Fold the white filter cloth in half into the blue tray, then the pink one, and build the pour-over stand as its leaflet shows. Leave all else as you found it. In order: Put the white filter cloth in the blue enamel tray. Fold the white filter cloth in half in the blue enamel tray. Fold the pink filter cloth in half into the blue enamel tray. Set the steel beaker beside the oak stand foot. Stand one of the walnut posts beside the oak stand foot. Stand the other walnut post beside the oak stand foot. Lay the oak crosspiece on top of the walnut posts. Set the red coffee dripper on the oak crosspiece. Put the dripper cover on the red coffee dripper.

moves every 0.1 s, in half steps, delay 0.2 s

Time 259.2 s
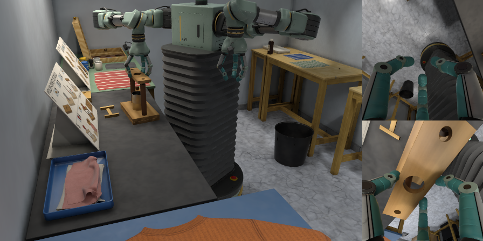C525 R453600600501600500591499541063t500447646i528517645m473517645e403545650 L549585534500600500402500479036t500526647i523486647m478487647e616541548

R498498501
R498500501
R498502501
R499504503
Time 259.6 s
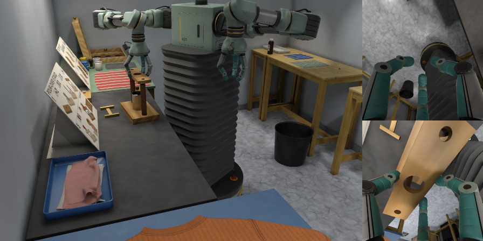C525 R452600599501600500591499541063t500447646i528517645m473517645e403545650 L549585534500600500402500479036t500526647i523486647m478487647e616541548

hold
R500504504
R500502504
R497500504
hold
R495498503
R496496505
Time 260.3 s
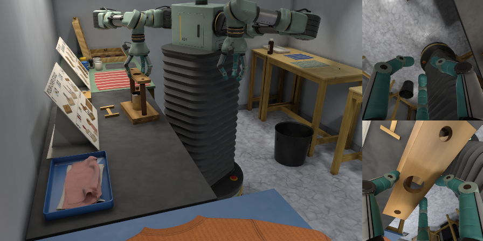C525 R452600599501600500591499541063t500447646i528517645m473517645e403545650 L549585534500600500402500479036t500526647i523486647m478487647e616541548

R498498505
R499496507
R499496507
R498498505
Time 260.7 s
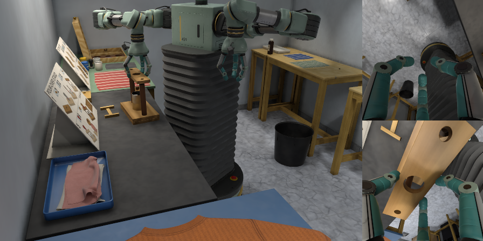C525 R452600600501600500591499541063t500447646i528517645m473517645e402545651 L549585534500600500402500479036t500526647i523486647m478487647e616541548

R500500504
R499504503
R500506504
hold
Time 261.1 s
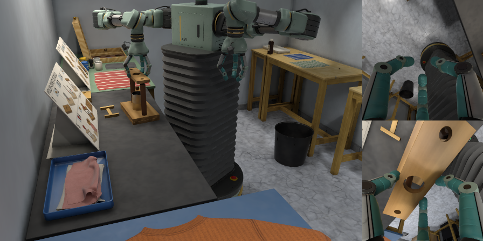C525 R451600600501600500591499541063t500447646i528517645m473517645e402545651 L549585534500600500402500479036t500526647i523486647m478487647e616541548

R501504502
R503502501
R502500504
R501500506
R502500508
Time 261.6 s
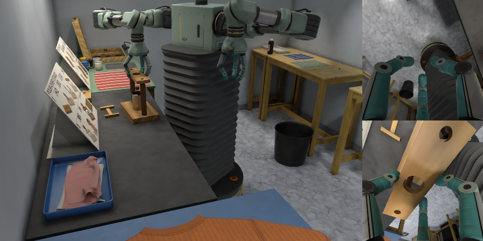C525 R452600600501600500591499541063t500447646i528517645m473517645e402545651 L549585534500600500402500479036t500526647i523486647m478487647e616541548

R502498508
hold
R505496504
R505496504
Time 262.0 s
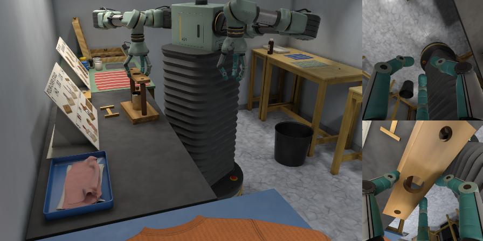C525 R452600601501600500591499541063t500447646i528517645m473517645e402545651 L549585534500600500402500479036t500526647i523486647m478487647e616541548

R504498503
R502502504
hold
R499504503
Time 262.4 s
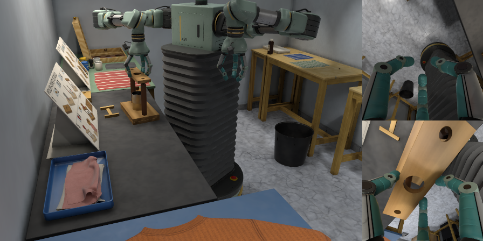C525 R452600601501600500591499541063t500447646i528517645m473517645e402545651 L549585534500600500402500479036t500526647i523486647m478487647e616541548

hold
R500504504
R502500504
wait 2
R503498501
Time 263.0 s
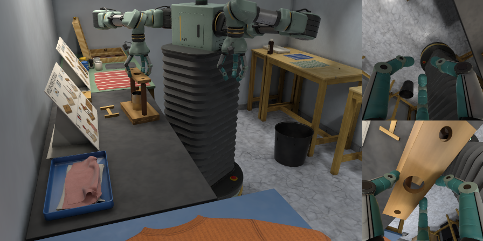C525 R452600601501600500591499541063t500447646i528517645m473517645e402545651 L549585534500600500402500479036t500526647i523486647m478487647e616541548

hold
R505498502
R503496501
R502498499
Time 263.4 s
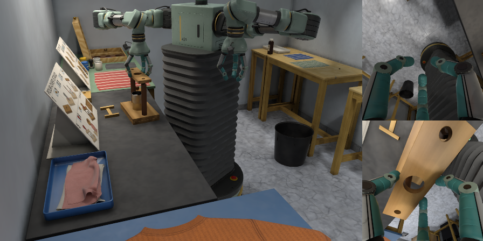C525 R453600600501600500591499541063t500447646i528517645m473517645e403545650 L549585534500600500402500479036t500526647i523486647m478487647e616541548

R498500501
R499502503
hold
R500504504
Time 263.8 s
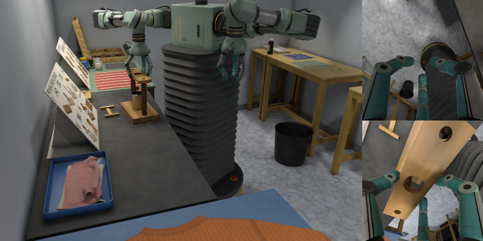C525 R453600600501600500591499541063t500447646i528517645m473517645e403545650 L549585534500600500402500479036t500526647i523486647m478487647e616541548

hold
R499502503
R500498500
R499500498
R500498500
R498498501
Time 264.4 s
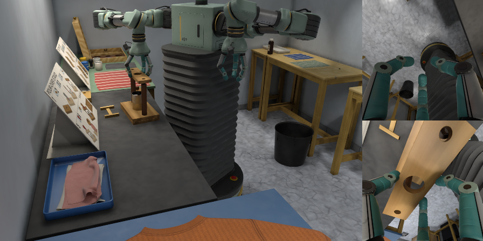C525 R453600600501600500591499541063t500447646i528517645m473517645e403545650 L549585534500600500402500479036t500526647i523486647m478487647e616541548

R498498501
R498496501
R496496502
R498498501
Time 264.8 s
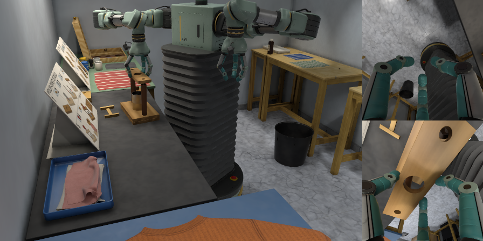C525 R453600599501600500591499541063t500447646i528517645m473517645e403545650 L549585534500600500402500479036t500526647i523486647m478487647e616541548

R498500501
R501504502
R502504504
R500506504
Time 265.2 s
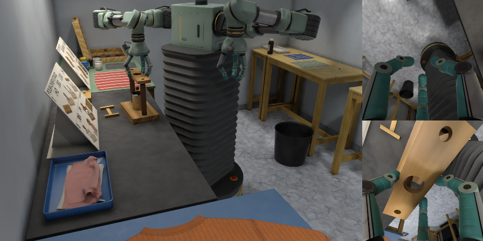C525 R452600599501600500591499541063t500447646i528517645m473517645e403545650 L549585534500600500402500479036t500526647i523486647m478487647e616541548

R500506504
R499506503i491494497m509493497
hold
hold
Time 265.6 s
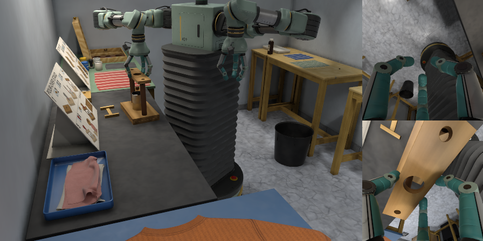C525 R453600599501600500591499541063t500447646i527518645m473518645e403545650 L549585534500600500402500479036t500526647i523486647m478487647e616541548

Ri494490497m506490497
R502502504500500500500i496489498m504489497
hold
R502504504499500503500
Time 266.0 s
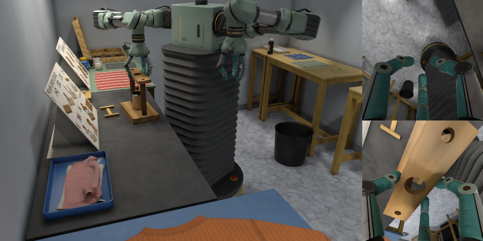C525 R452601599501600500591499541059t500449646i524520644m477519644e403545650 L549585534500600500402500479036t500526647i523486647m478487647e616541548

R500502504i497488498m503489498
R498500505
R497500504
R499500503
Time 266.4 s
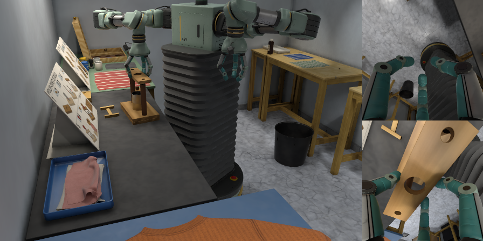C525 R453601599499600499591501541059t500449646i525519644m477519644e403545649 L549585534500600500402500479036t500526647i523486647m478487647e616541548

R502498504
hold
R504496503i498488498m502488498
R502496499
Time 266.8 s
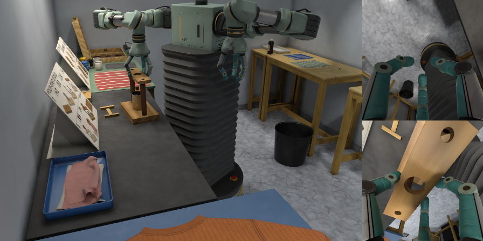C525 R453601599500600499591501541059t500449646i525519644m477519644e403544649 L549585534500600500402500479036t500526647i523486647m478487647e616541548

R500498500
R498500501
R499502503
R499504503t500519498i494492497m505492497
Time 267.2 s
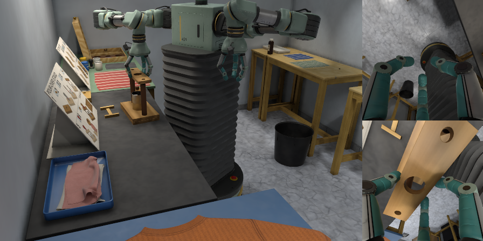C525 R453601599500600499591500541059t500449646i525519644m476519644e403544649 L549585534500600500402500479036t500526647i523486647m478487647e616541548

hold
R500504504
hold
R499500503
hold
R499502503i496490498m505490498
hold
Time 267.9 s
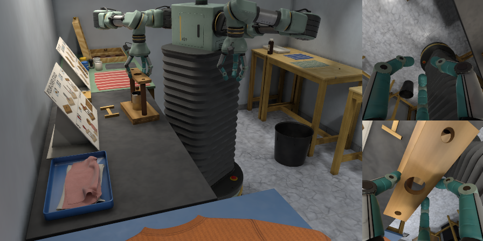C525 R452601599499600499591501541059t500449646i524520644m477520644e403545649 L549585534500600500402500479036t500526647i523486647m478487647e616541548

R500504504
hold
hold
R498502505
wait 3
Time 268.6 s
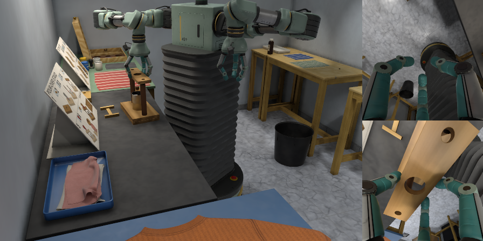C525 R452601599499600499591501541059t500449646i524520644m477520644e403545649 L549585534500600500402500479036t500526647i523486647m478487647e616541548

hold
R500504504
R498502505
R499500507
hold
R502498508
R504498507i497489498m504489498
R503498505
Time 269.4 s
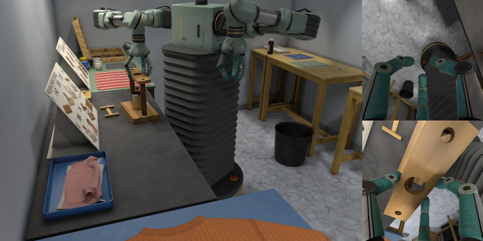C525 R452601599499600499591501541059t500449646i524520644m477520644e403544650 L549585534500600500402500479036t500526647i523486647m478487647e616541548

R502496504
R504496503i495491498m505491498
R503500501
R501502502
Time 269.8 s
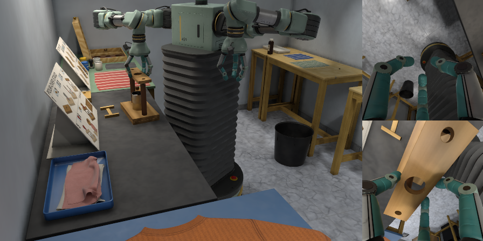C525 R453600599500600499591501541059t500449646i524520644m477520644e403544650 L549585534500600500402500479036t500526647i523486647m478487647e616541548

hold
R499504503
R500504504
R500502504
R502500504
R503500501
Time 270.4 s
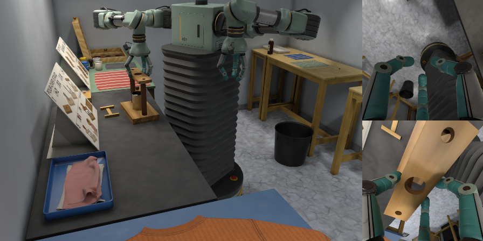C525 R453601599499600499591501541059t500450646i524520644m477520645e403545649 L549585534500600500402500479036t500526647i523486647m478487647e616541548

R503498501
R500496500
R500498500
R500498500
R500496500
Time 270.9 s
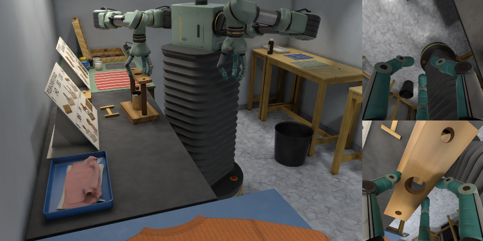C525 R453600599500600499591501541059t500450646i524520645m477520645e403544649 L549585534500600500402500479036t500526647i523486647m478487647e616541548

R498498501
R498500501
R499502503
R502504504
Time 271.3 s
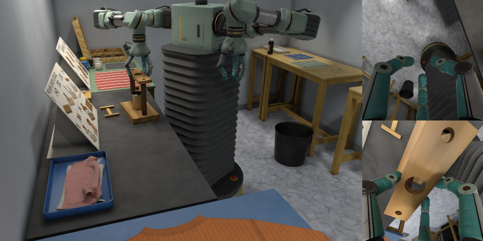C525 R453600598500600499591500541059t500450646i524520645m477520645e404544649 L549585534500600500402500479036t500526647i523486647m478487647e616541548

R502504504
R499504503
hold
R497500504
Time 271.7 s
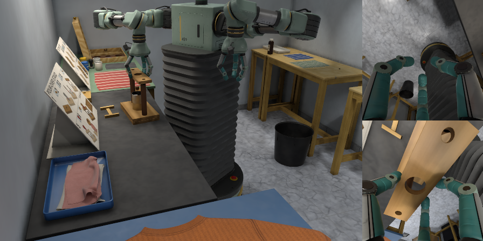C525 R453601598499600499591501541059t500450646i524520645m477520645e404545649 L549585534500600500402500479036t500526647i523486647m478487647e616541548

hold
hold
R499500503
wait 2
R498472505
R498450510
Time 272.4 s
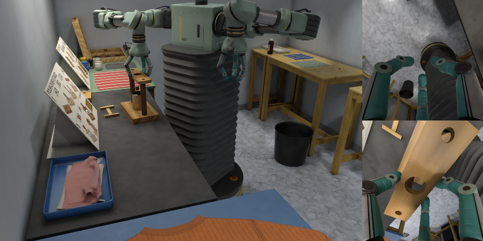C525 R452601598500600499591501541059t500450646i524520645m477520645e403544649 L549585534500600500402500479036t500526647i523486647m478487647e616541548

R498458513501498497500
R498488514502498495500
R499510512
hold
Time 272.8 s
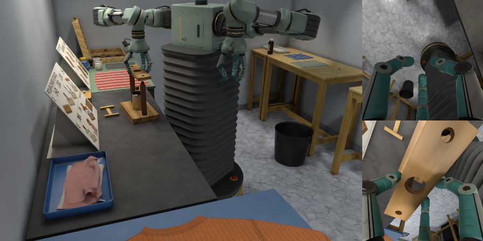C525 R452595599500600500591500541059t500450646i524520645m477520645e403541650 L549585534500600500402500479036t500526647i523486647m478487647e616541548

hold
hold
hold
R500498504
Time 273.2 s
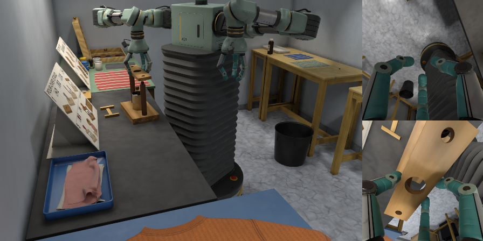C525 R452597600502600500591498542059t500450646i524520645m477520645e403543651 L549585534500600500402500479036t500526647i523486647m478487647e616541548

R498502505499500503500
R496506505497500504500
R494508505497500506500
R494510505
R497510506497500504500
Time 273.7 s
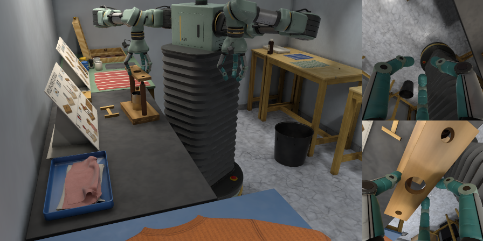C525 R452598600500600499591500542059t500450646i524520645m477520645e402543651 L549585534500600500402500479036t500526647i523486647m478487647e616541548

R498512505
R500512504
R499514503
R499512503
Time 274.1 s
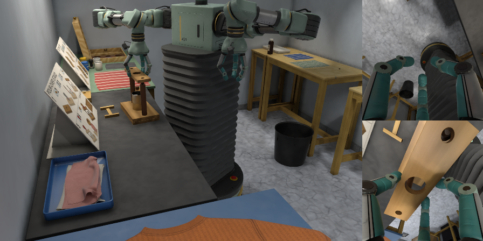C525 R451600601499600498591502542059t500450646i524520645m477520645e402544651 L549585534500600500402500479036t500526647i523486647m478487647e616541548

R499516503
R499496503500500500500
R499496503
hold
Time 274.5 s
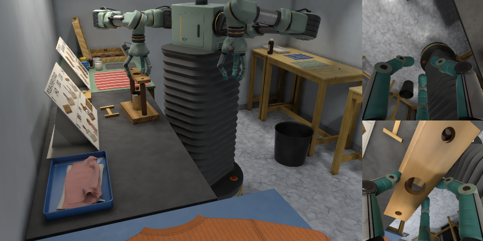C525 R451601601498600498591503541058t500450646i523520644m478520644e402545651 L549585534500600500402500479036t500526647i523486647m478487647e616541548

hold
hold
hold
hold
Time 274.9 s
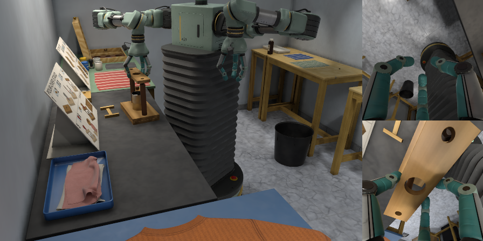C525 R451601601499600498591502541058t500450646i523520644m478520644e402544651 L549585534500600500402500479036t500526647i523486647m478487647e616541548

R499500503
R499504503m503489498
R499508503
R502512504
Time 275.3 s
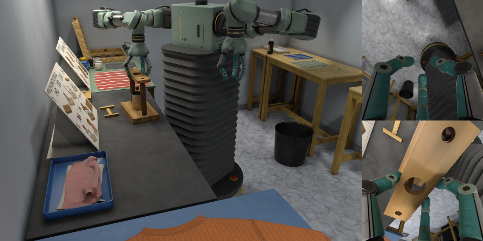C525 R451601601499600498591502541058t500450646i523520644m478520644e402545651 L549585534500600500402500479036t500526647i523486647m478487647e616541548

R500516504
R500518504
R499496503
Ri499490499
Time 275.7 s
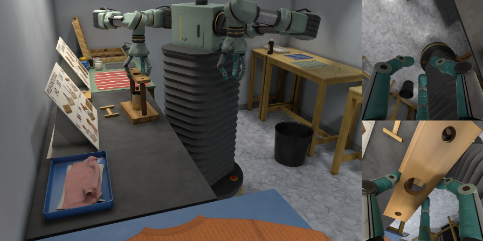C525 R451602601498600497591503541057t500450646i522520644m479520644e402545651 L549585534500600500402500479036t500526647i523486647m478487647e616541548

hold
Ri497491498m503491498
hold
hold
